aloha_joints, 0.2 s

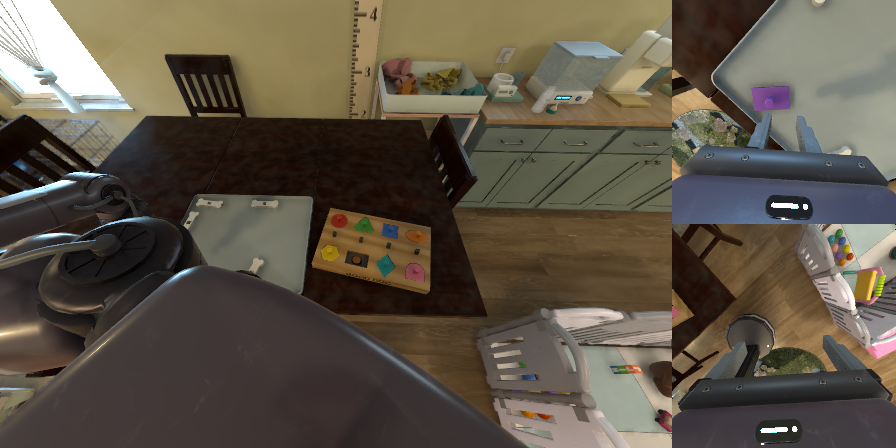R joints -15 131 9 107 -67 35 123, 430 -408 301, 0 0 -100, 0 -100 0, 110. L joints 80 137 -110 114 -63 -3 -37, 93 557 79, 0 -1 -100, 98 -21 0, 34. Torso joints 879. Base. Head 35 55. Camera 111 42 665, 47 33 -82, 57 -82 0
[1.393, 2.389, -1.914, 1.987, -1.095, -0.054, -0.653, 0.31, -0.267, 2.293, 0.153, 1.861, -1.163, 0.606, 2.148, 1.00, 0.879, 0.000, 0.000, 0.000, 0.605, 0.960]

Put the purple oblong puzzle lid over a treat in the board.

[1.387, 2.394, -1.963, 1.918, -1.041, -0.036, -0.727, 0.31, -0.269, 2.294, 0.155, 1.860, -1.162, 0.606, 2.148, 1.00, 0.880, 0.000, 0.000, 0.000, 0.603, 0.960]
